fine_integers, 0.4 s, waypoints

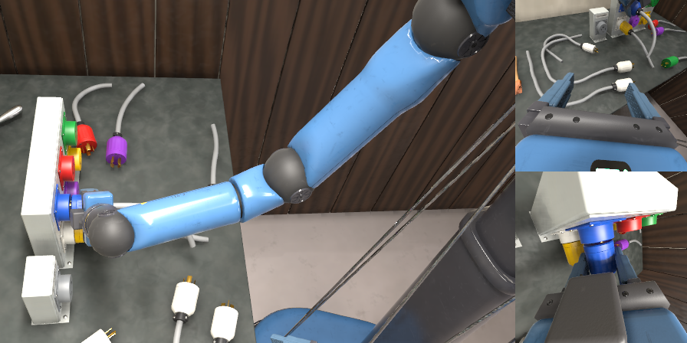R 607 -355 961, 10 -73 -68, -15 -69 71, 49. L 383 56 992, 61 -62 -50, -74 -67 -7, 94. Base. Camera 635 279 1909, -33 -53 -78, -93 34 16
60664,-35548,96133,23219,-1193,1904,4883,38275,5551,99153,22244,-10385,13344,9400,0,0,0

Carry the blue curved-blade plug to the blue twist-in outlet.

62081,-35798,96288,23316,-1064,2172,3883,38621,5465,99043,22265,-10380,13294,9400,-8,9,0
